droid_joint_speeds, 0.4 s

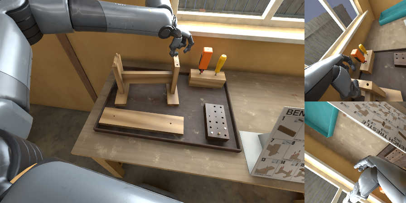R joints 89 115 -92 126 68 -35 -134, 615 -426 1240, 100 3 0, 0 0 -100, 90, tips 17 -7 124, 28 99 125, 6 100 124, -17 101 121. L joints 93 59 -89 100 84 -43 30, 656 61 1099, 1 -2 -100, -80 60 -2, 13, tips 17 -29 108, 26 -73 110, 6 -44 75, -13 -40 67. Torso joints 714. Base. Camera 120 22 1460, 57 17 -80, 29 -96 0

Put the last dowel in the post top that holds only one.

[0.00, 0.00, 0.00, 0.00, -0.01, -0.01, 0.01, 0.06, 0.000, 0.000, 0.000, 0.000, 0.000, 0.000, 0.000, 0.000, 0.000, 0.000, 0.000, 0.000, -0.01, -0.21, -0.14, 0.45, -0.75, -0.06, 0.95, 0.90, 0.000, 0.003, 0.000, -0.002, 0.017, 0.000, 0.000, 0.000, 0.000, 0.000, 0.000, 0.000, 0.000, 0.000, 0.000, 0.000]
